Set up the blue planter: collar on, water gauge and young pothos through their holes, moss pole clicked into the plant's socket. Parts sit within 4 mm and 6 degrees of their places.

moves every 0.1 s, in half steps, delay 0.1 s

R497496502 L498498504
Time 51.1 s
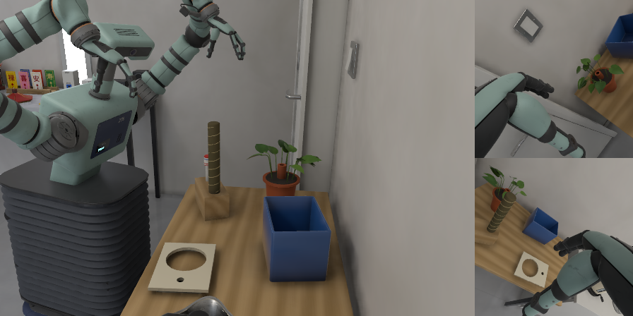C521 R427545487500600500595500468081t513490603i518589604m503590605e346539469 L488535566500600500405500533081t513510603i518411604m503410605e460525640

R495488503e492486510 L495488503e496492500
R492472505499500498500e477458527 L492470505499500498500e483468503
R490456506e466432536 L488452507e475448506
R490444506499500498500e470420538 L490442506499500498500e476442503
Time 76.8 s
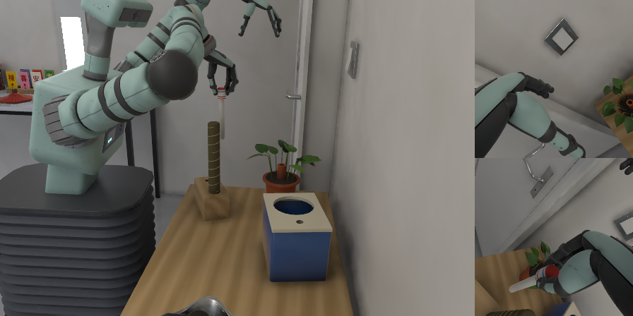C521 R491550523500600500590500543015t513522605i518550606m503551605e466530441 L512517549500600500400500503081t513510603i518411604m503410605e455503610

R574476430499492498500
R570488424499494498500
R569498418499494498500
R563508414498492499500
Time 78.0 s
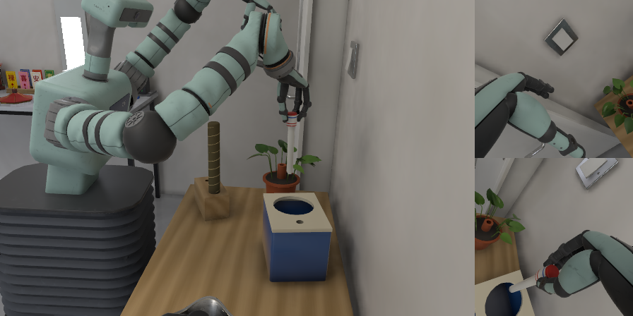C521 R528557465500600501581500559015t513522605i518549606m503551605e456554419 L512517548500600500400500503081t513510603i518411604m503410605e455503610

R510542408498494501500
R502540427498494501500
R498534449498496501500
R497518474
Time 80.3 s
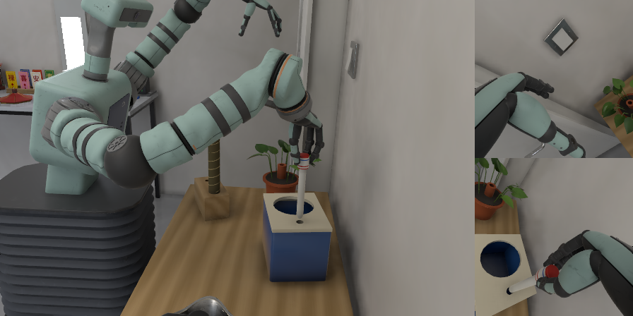C521 R531570446498600501577501563015t513522605i518549606m503551605e452560414 L512517548500600500400500503081t513510603i518411604m503410605e455503610

R498512501
R499520502
R498536501500500500500
R496552501
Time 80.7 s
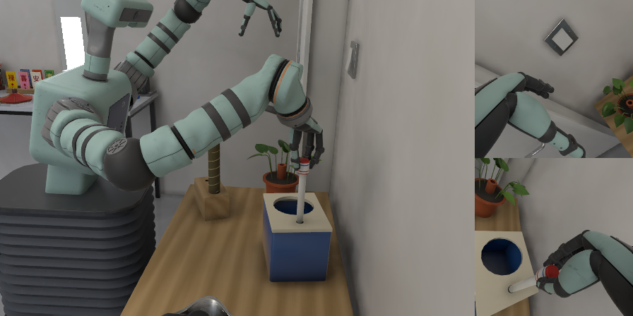C521 R531574445498600500577501563015t513522605i518549606m503551605e451563414 L512517548500600500400500503081t513510603i518411604m503410605e455503610

R497568503
R499580502
R499576502
R499566502
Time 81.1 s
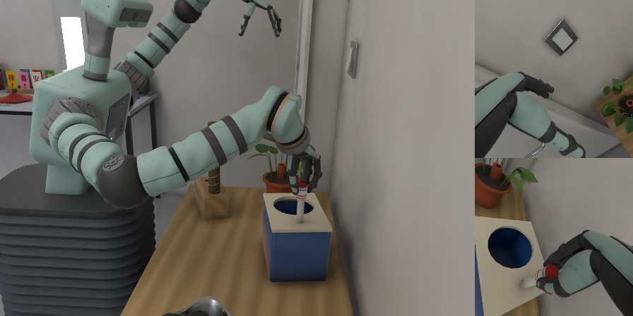C521 R531591445498600501577501563015t513522605i518549606m503551605e448572412 L512517548500600500400500503081t513510603i518411604m503410605e455503610

R498546501
R496528501e502526506
R497512503
hold
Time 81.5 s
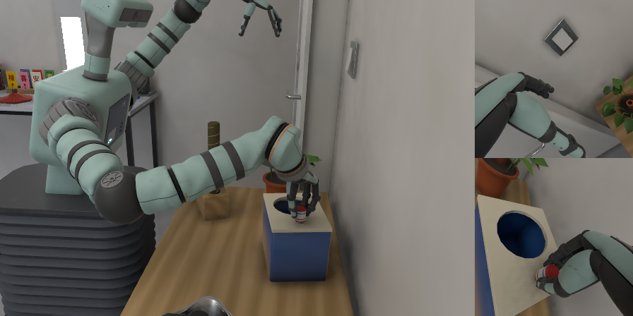C521 R531600445498600501577501563015t513522605i518549606m503551605e447576412 L512517548500600500400500503081t513510603i518411604m503410605e455503610

hold
Rt501510497i500494498m500498499
Rt500503500i500498500m500499500
Rt500499500i500501500m500501500
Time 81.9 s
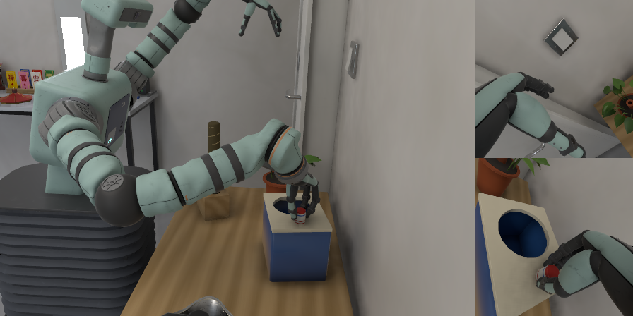C521 R531601445498600501577501563016t513522605i518550606m503551605e447577412 L512517548500600500400500503081t513510603i518411604m503410605e455503610

Rt500498500m500501500
Rt500498500i500502500m500502500
Rt500498500i500502500m500503500
Rt500495500i500507500m500507500
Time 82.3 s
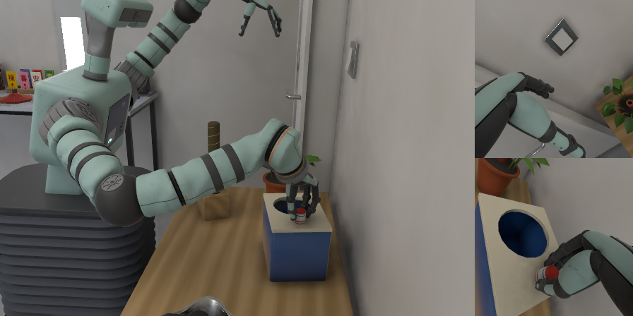C521 R531601445498600501577501563020t513520605i518552606m503553606e447577412 L512517548500600500400500503081t513510603i518411604m503410605e455503610

Ri500509499m500508500
Rt500499500
hold
hold
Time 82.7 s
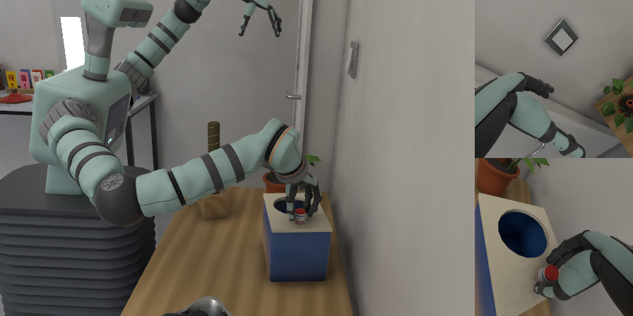C521 R531601445498600501577501563031t513517605i518560605m503561606e447577412 L512517548500600500400500503081t513510603i518411604m503410605e455503610

hold
R497492503
R497468503
R497442505
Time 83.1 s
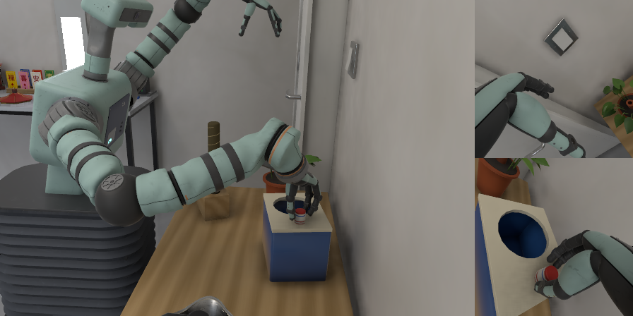C521 R531598445498600501577501563031t513517605i518561605m503561606e447575412 L512517548500600500400500503081t513510603i518411604m503410605e455503610

R500434521500504500500
R500442544500508500500
R499456571500510500500
R499464594499512498500
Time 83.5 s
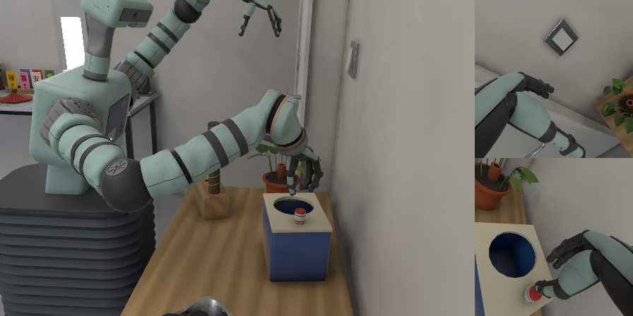C521 R531587454498600500581502559031t513517605i518561605m503561606e451569414 L512517548500600500400500503081t513510603i518411604m503410605e455503610

R500470604499512498500
R499474606501512498500
R497478607501514498500
R495480607500514500500
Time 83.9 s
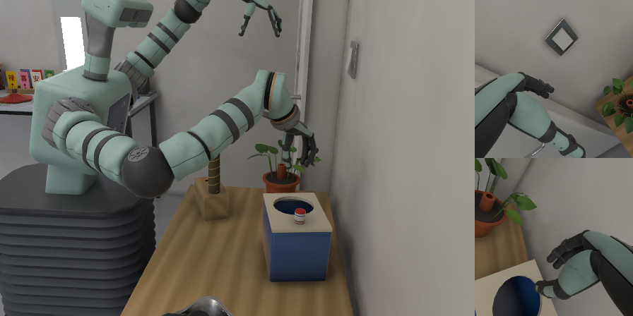C521 R531582474499600500585501552031t513517605i518561605m503561606e457567419 L512517548500600500400500503081t513510603i518411604m503410605e455503609

R493482608500512500500
R492484606501512498500
R492488606501514498500
R492494606499514498500
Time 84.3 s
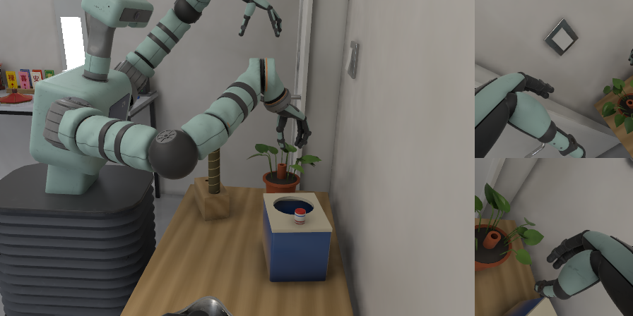C521 R530579498499600500590501543031t513517605i518561605m503561606e467562430 L512517548500600500400500503081t513510603i518411604m503410605e455503609

R492504604499512498500e538498577
R491516594502512499500
R492530567502510499500
R494540537499508498500
